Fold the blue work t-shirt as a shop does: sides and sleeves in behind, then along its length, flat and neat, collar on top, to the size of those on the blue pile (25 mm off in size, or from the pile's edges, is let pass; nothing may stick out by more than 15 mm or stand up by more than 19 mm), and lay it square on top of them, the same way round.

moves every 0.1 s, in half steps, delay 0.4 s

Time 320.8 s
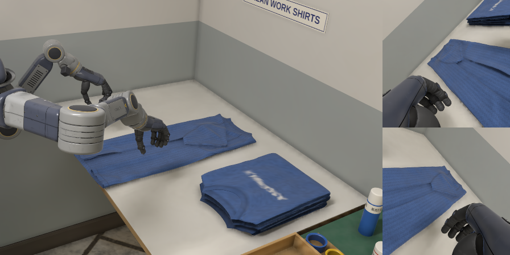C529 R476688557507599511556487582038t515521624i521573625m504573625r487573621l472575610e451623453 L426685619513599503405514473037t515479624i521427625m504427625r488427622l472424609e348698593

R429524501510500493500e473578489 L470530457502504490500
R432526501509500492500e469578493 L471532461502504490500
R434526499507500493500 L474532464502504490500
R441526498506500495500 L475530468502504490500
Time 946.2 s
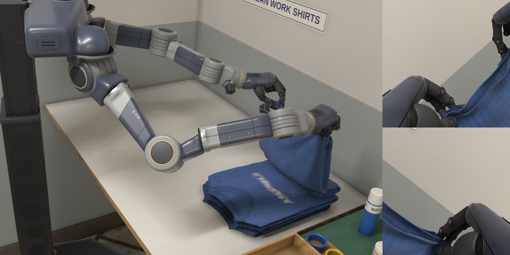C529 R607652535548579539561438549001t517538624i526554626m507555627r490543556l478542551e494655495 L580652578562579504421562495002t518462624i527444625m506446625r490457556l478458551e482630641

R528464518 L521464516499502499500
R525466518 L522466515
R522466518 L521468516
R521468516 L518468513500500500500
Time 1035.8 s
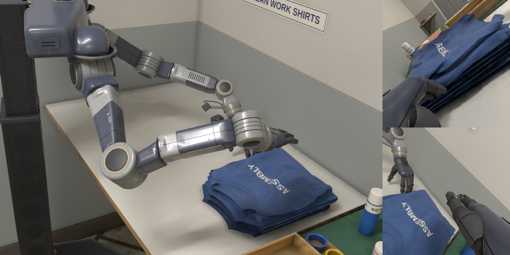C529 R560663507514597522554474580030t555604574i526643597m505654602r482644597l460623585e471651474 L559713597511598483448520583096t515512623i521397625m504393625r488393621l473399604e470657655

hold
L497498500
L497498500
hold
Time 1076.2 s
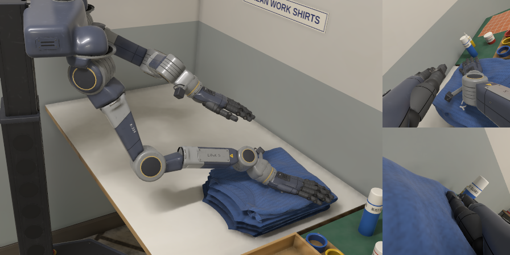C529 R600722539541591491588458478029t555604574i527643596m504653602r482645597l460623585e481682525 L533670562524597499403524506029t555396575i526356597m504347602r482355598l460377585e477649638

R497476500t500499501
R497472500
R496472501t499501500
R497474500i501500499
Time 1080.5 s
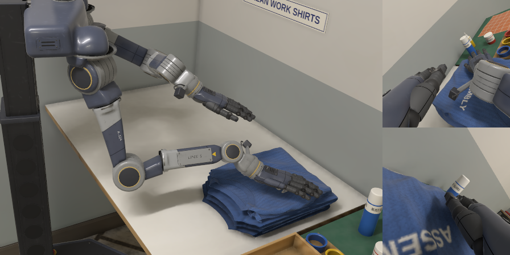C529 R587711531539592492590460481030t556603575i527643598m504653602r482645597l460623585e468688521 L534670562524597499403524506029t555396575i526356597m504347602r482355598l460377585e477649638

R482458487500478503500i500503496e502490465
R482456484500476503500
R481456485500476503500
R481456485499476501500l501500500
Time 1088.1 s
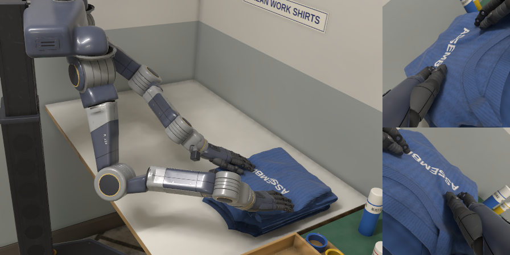C529 R564717511517598511581480555031t556604575i527644594m504654601r482645598l461623585e462683503 L541716560519598503403520483029t555396575i527357596m505346601r483355597l460377585e469661624

R491500503m502497504r501498502 L497500506m498502503
R493500504500500503500m502496504 L496500507501500501500
R493500504 L496500507r499500500
R490502504499500501500 L498500507499500501500r498499499
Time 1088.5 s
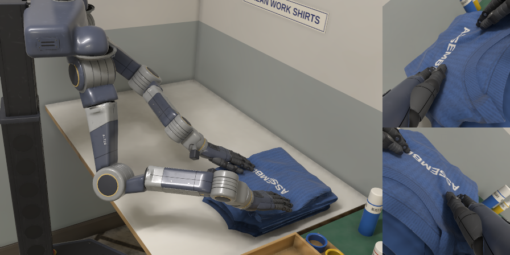C529 R563717511517598511582480554030t556604575i526643597m504654601r482645597l461623585e461684503 L540716561519598503403520484030t555396575i527356597m505346601r483355597l460377585e469662626

R490502504 L497500506r498499498
R491500503 L496500507499500501500m498503502
hold
R494502503 Lr499499498
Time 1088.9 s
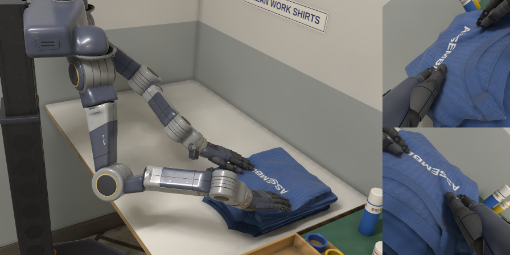C529 R562716512517598511582480553030t556604575i526643597m504654602r482644598l461623585e460685504 L540716562519598504403520485030t555396575i527356597m505346602r483355597l460377585e469662627

Rm502496504r500500501 Lr499499498
R496500501499500501500
Lr499498496
Li500501500r499498495
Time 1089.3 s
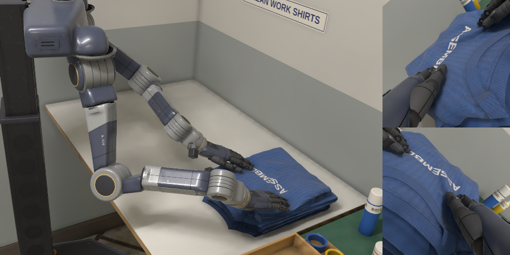C529 R561717512517598511582480553030t556604575i526644597m504654601r482644598l461623585e459685505 L540716563519598503403520485029t555396575i527356597m504347602r482356599l460377585e469663628

hold
R497494503 L497494503r499497493
R497486503 L497486503r500499496e508490503
R499478501m501497504 L499480501m499502503r501502503
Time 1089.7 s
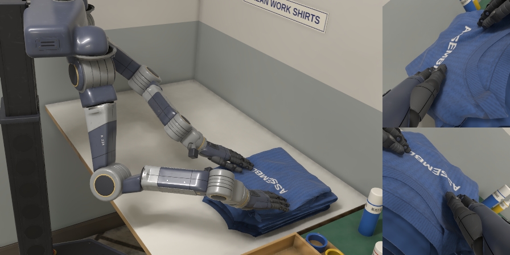C529 R561717512517598511583480553030t556604575i526643597m505653602r482645598l461623585e458685505 L540716563519598503403520485029t555396575i527357597m504347602r482356599l460377585e469663628

R499474501r500500499 L499474499i500499500m499501502
R497470500m499500500 L497472500m500499500r501502504
R497468500m499502497 L499470501m501498498r500502504
R497466500m499503497 L499468501500502500500r500501502
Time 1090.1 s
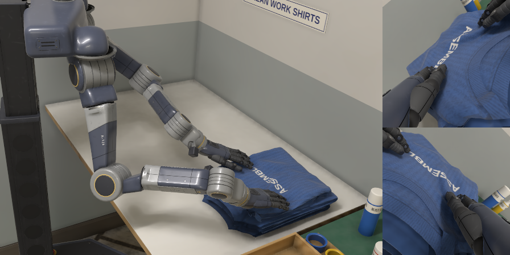C529 R561715512516598510583481553029t556604575i526643597m506651604r482645598l461623585e459685505 L540715563519598503403519485028t555396575i527357597m504348603r482353592l460377585e469662629

R499464501500498500500 L497466503r500500501
R500462500500496500500m499501499 L496462501500502500500r500499499
R499462499500494500500 L496462501500502500500
R499462496500494500500 L493462501500504500500
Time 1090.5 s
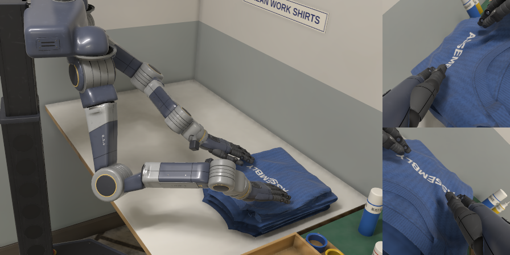C529 R561709512516598510582481553029t556604575i526643597m505651604r482645597l461623585e460684503 L540709563519598503403519485029t555396575i527356597m504347603r482356598l460377585e471661629

R499460496501494499500 L493462501
R497458497501492499500e513480476 L494462503500504497500
R497458497501490499500 L494462503500506497500
R496458496501488499500 L493462501500508497500e510484510
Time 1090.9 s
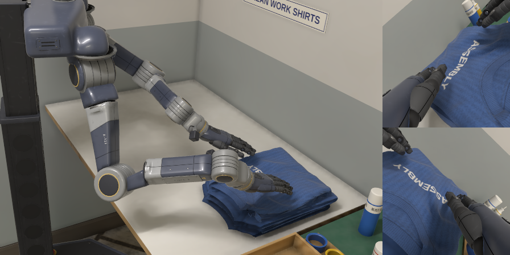C529 R561701512516598511581481556029t556604575i527643597m504653602r482645597l461623585e462682500 L539701563519598503403519487029t555396575i527356597m504347602r482355598l460377585e472659631

R497458497501486499500 L493462501
R497458497501488499500 L491464503500506500500
R497460497501488499500 L490464501500508500500
R496458496501488499500 L492464500500508497500
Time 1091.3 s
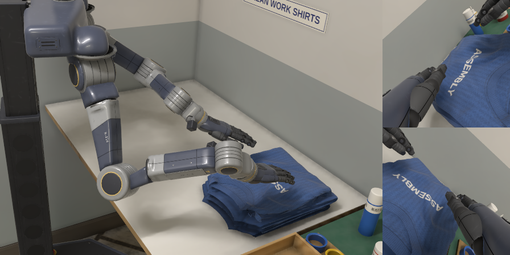C529 R561692511516598513577480561030t556604575i527643597m504653602r482645597l461623585e465679496 L538693563520598502403520490029t555396575i527356597m504347602r482355598l460377585e473657633

R496458496501488499500 L492466500500506497500
R496460498503488497500 L492468500499506499500
R496462498503490497500 L492468500499506499500
R496464496501490499500 L490470501501504499500
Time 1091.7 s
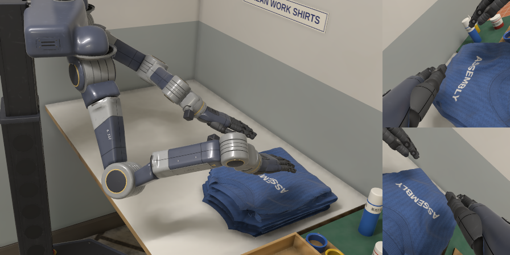C529 R561684510516598515570478568030t556604575i527643597m504653602r482645597l461623585e469674492 L537685563521598501402521496029t555396575i527356597m504347602r482355598l460377585e474654635

R496464496501490499500 L490472501501504499500
R496466498501490499500 L492474500499506499500e508486506
R496468498501490499500 L492476500499506499500
R496470498500492500500 L492478500501504499500
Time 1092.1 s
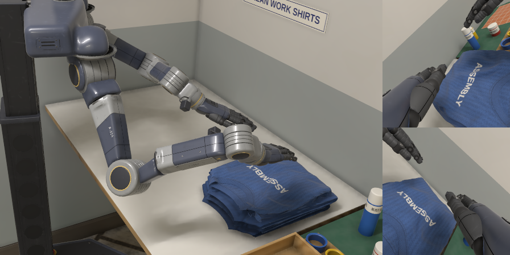C529 R561675509516597518564476573030t556604575i527643597m504653602r482645597l461623585e472670489 L536678563523597500403523500029t555396575i527356597m504347602r482355598l460377585e475653637

R496472498500492500500 L492480500501504499500
R496474498501492499500e509478489 L493482498499504499500
R496478498501494499500 L494484500
R496486498 L494490500500502500500
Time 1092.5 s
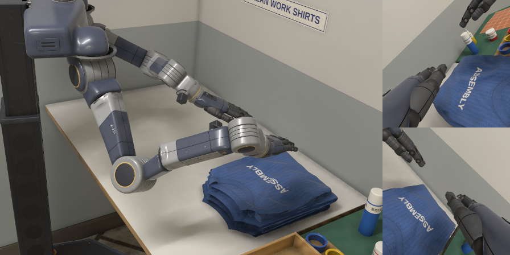C529 R560668508515597520558475578030t556604575i527643597m504653602r482645597l461623585e476666487 L535673562523597499403524504029t555396575i527356597m504347602r482355598l460377585e476650638

hold
hold
R503504503500502500500 L503504506
R508512506501504499500 L508510509499496499500
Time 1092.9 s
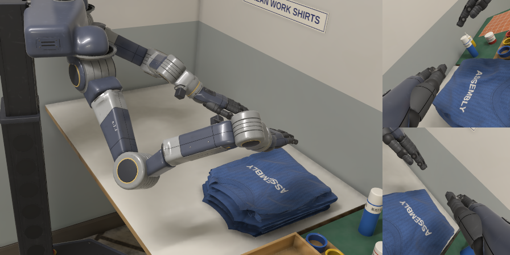C529 R560664507514597521554474580030t556604575i527643597m504653602r482645597l461623585e478661485 L534670562524597498403524506029t555396575i527356597m504347602r482355598l460377585e477649638

R511518509501506499500 L511516512
R511520509500506500500 L511518512501496499500
R512520510500506500500 L512518513501494499500
R512522510501508499500 L514518512500494497500
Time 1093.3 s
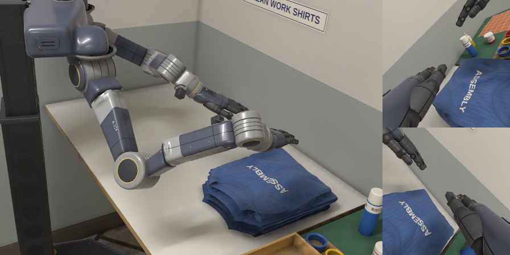C529 R561664508515597522555474580030t556604575i527643597m504653602r482645597l461623585e478661485 L534670562524597498403524506029t555396575i527356597m504347602r482355598l460377585e477649638

R514524512500510497500 L517520512500494497500
R515526513500508497500 L517522512499494499500
R515526513501508499500 L514524512499494499500
R515530510501510499500 L515526513500494497500
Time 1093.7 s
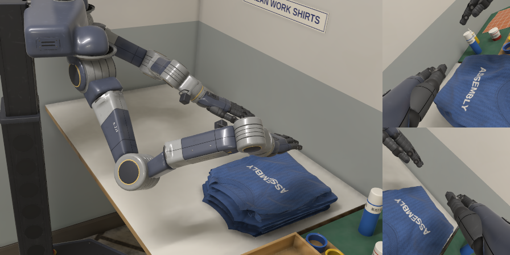C529 R564669510516596522558473577030t556604575i527643597m504653602r482645597l461623585e478664487 L538675565525597500403525502029t555396575i527356597m504347602r482355598l460377585e476651639

R515530513500510497500 L515526510500494497500
R515532513500510497500 L515528510500494497500
R517532515501512499500 L514530509500492497500e500502494
R515534516501512499500 L514528509500492497500
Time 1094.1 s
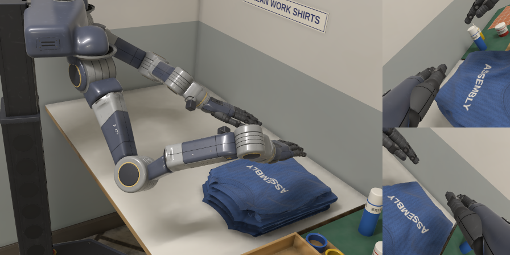C529 R568675512518596521563472572030t556604575i527643597m504653602r482645597l461623585e477667490 L542680567526597501403526498029t555396575i527356597m504347602r482355598l460377585e475653639

R514534515500510497500 L515528508500492497500
R514534515500510497500 L513532507499494499500
R512536516501512499500e493514513 L510530505500494497500
R512536516501512499500 L510530505500492497500
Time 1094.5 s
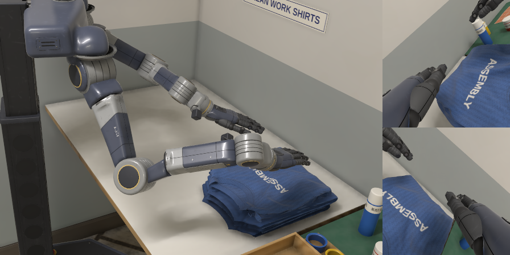C529 R572683515521596521569471566030t556604575i527643597m504653602r482645597l461623585e476671493 L546686569528596502404528493029t555396575i527356597m504347602r482355598l460377585e474654639

R512536516502510496500 L510532502500490497500
R512536519502508496500 L511530500500490497500
R512536519502508496500 L511530500500490497500
R511536520502508496500 L508530500500492497500
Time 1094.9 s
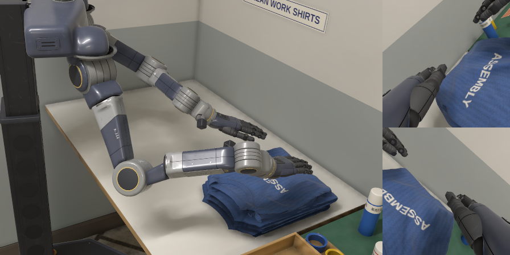C529 R576691518523595520574470560030t556604575i527643597m504653602r482645597l461623585e475675497 L549693570529596504405529488029t555396575i527356597m504347602r482355598l460377585e474656637

R508536517503510497500 L507532499500492497500
R507536516503508497500 L506530500500490497500
R502534511500508497500 L503530500500490497500
R501534507500508497500 L501530499500492497500
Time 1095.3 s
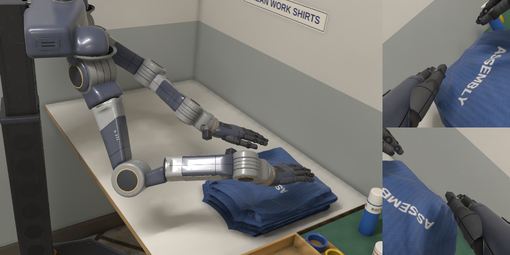C529 R579699521527594519577467555030t556604575i527643597m504653602r482645597l461623585e473678501 L552701570530595506407531480029t555396575i527356597m504347602r482355598l460377585e473657632

R498532504 L499532499
R497532503 L497530500
R499530501 L497530503
R499528501 L497530503e498500489
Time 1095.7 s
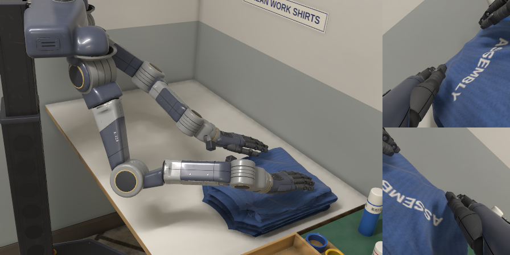C529 R581708524530594519580465549030t556604575i527643597m504653602r482645597l461623585e471681505 L554708570531595509409532474029t555396575i527356597m504347602r482355598l460377585e472658627

R497526500 L497528503
R496526501 L499524501
R496524501 L497524500
R499520501 L496520501
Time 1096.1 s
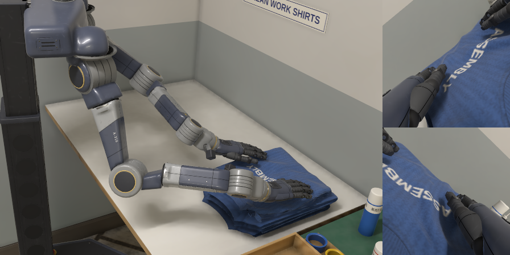C529 R581715524530593519580464548030t556604575i527643597m504653602r482645597l461623585e470683507 L554715570531595509409532473029t555396575i527356597m504347602r482355598l460377585e470660624

R499514501 L497514503
Rm501498502r500499502 L499508501
Ri500497504m501498503 L500506500i500502502m501503504
Rm501497504 L501506499i500503503m501504505
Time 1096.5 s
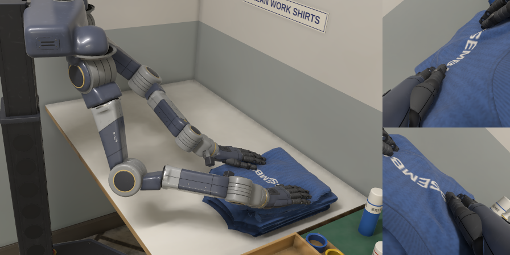C529 R581720524531593519580464548031t556604575i527645595m504655600r482645596l461623585e470683508 L554720570532594509410533473031t555396575i527356596m504345600r482355597l460377585e469660622

Ri500496505r500498503 L500504497r500502502
R497506503i500495505m500496505 L500504497t501500500i500503503m501505506r501502503
Ri500495505m500496505r500497503 L502506496i500503503
Ri500495505m500496505 L502506496i501503504m502505506
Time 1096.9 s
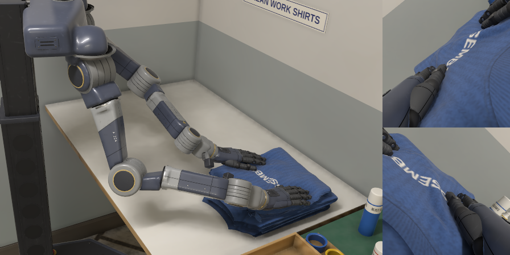C529 R581721524532593519579463548032t556604575i527646594m504656599r482646596l461623585e470683508 L554721570533594509410534473032t555396575i527355595m504344599r482354596l460377585e469661621

Rm500496505 L502506496t500500499m502506506r501502503
Ri501496505m500496504 L500506494i502503504
Ri501496506 L500506494m503506506
L500506494i502503503r502500500
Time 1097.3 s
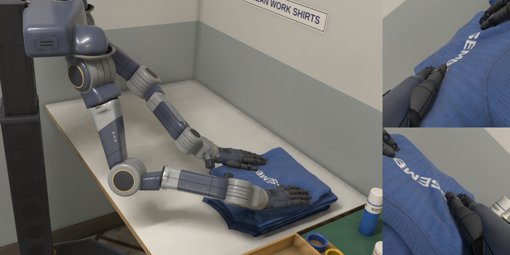C529 R581720524532593519579462548031t556604575i527644595m504655601r482645597l461623585e469683509 L554721569534594510410535473030t556396575i526356596m503345600r482354597l460377585e469660619

Ri500495506m501496504 L500506494t500500501
Ri500497504 L500508494r502500499
L502508493i503502502
Rm500496504 Lm503505506r502500498
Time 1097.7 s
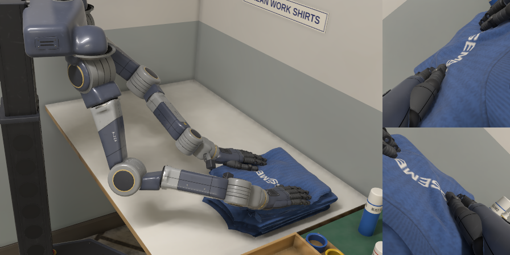C529 R581720524532593519579462548031t556604575i527645596m504654601r482645597l461623585e469683509 L555721569534594510411535472029t556396574i526357597m503346601r481355598l460377585e469660618

Ri501497503 L499508493r502500499
L500508492r502500498
Ri501496503 Lr502500497
Ri501494505 L500506492m504505506r502499496
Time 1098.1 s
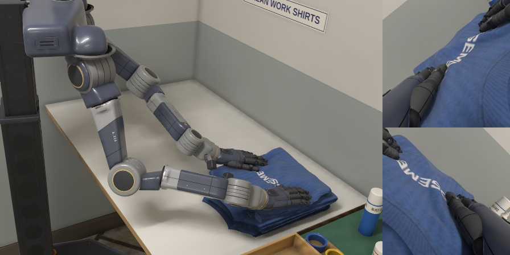C529 R581720524533593519579462548030t556604575i527645596m504654601r482645597l461623585e469683508 L556721568534594510411535472029t556396575i526357597m504347601r482355598l460377585e469659616

Lr501497494
Rm501496505r501498502 L502506493m504506506r501499497
L502506493m503506506r500501500
Ri500494506 Lr499502503
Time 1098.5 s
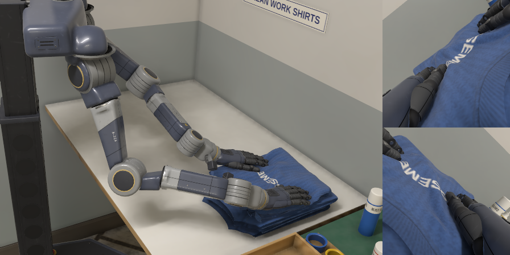C529 R581720524532593519579462548030t556604575i527644596m504653601r482645597l461623585e470683508 L556721567534594510411535472029t555396575i527357597m504346602r483354597l460377585e469659615

Lr499502504
Ri500494506 Lt501500499r499502505
Ri500494507m500496504 Lr500503505
Ri500495506r500499501 Lr500502503
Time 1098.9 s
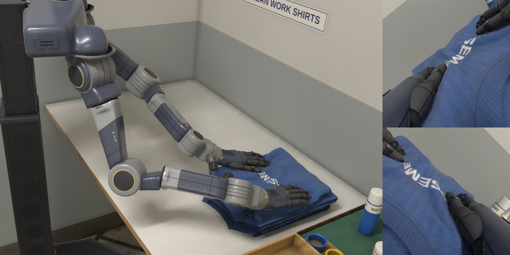C529 R581720524533593519579462548030t556604575i527643596m505653602r483644598l461623585e470683508 L557721566534594510411535472029t555396575i527357597m504346602r483354593l460377585e469658613

Ri500495507 Lr500502503
Ri500495506 L497508497t500500501
hold
hold
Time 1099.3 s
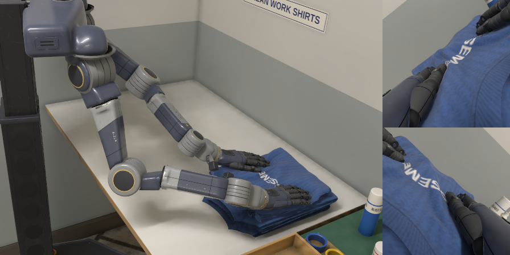C529 R581720524533593519579462548029t556604575i527643597m505653602r483644598l461623585e470683508 L557720566534594510411535472029t556396574i527357597m504347602r482355597l460377585e469658613

Ri500495505m500497504 Lt501500500
Lt499500500
Rr500499502
hold
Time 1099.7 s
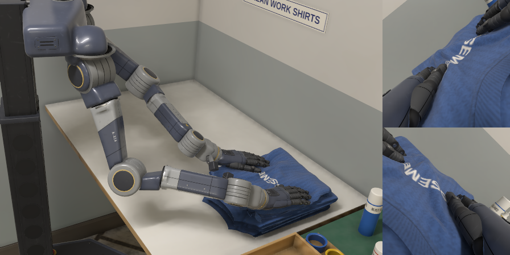C529 R581720524533592519579462548029t556604575i527643597m505653602r483645597l461623585e470683508 L557720566534594510411535472029t556396574i527357597m504347602r482355597l460377585e469658613

hold
L497498497r501502502
L497488497
L497480497i502501502r501502502
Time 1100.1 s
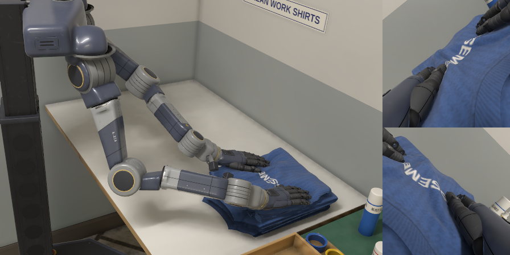C529 R581720524533592520579462548030t556604575i527643597m504653602r482645597l461623585e469683508 L557720566534594510411535472029t555396574i527357597m504347602r482355597l460377585e469658612

Rm500496503 L497474500
Ri499495505 L497470500i500499500m501502501r500499499
Rr499499501 L499466501i499498498m499498497
L497462503500504503500i498498497m497495495r500498498
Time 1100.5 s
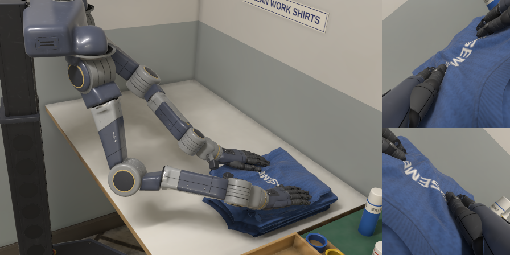C529 R582720524533592520579462548030t556604575i527643597m504653602r482645598l461623585e469683508 L557719566533594509410534473027t555396574i528358598m506349605r482356599l460377585e469658613

L497460506500506503500m497496496
Rm500497504r500499501 L494458508500506503500m498497498e513492529
L491458508500506503500i500501500e513490532
L490462510498508504500i500501501
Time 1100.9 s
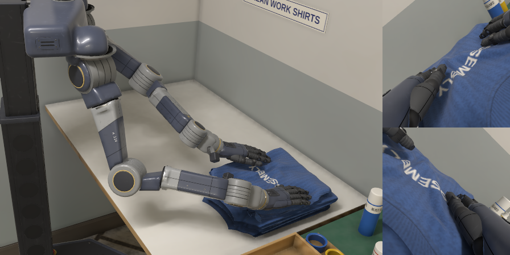C529 R582720524533592520579462548029t556604575i527643597m504653602r482645598l461623585e469683509 L557712565531595509409533474027t555396574i528357598m507351606r483356598l460377585e471657617

L490464510498508504500m500499499
L490466510500512503500m500498498
Ri500496505 L487468510501516504500
Rr501499501 L487470510501518504500
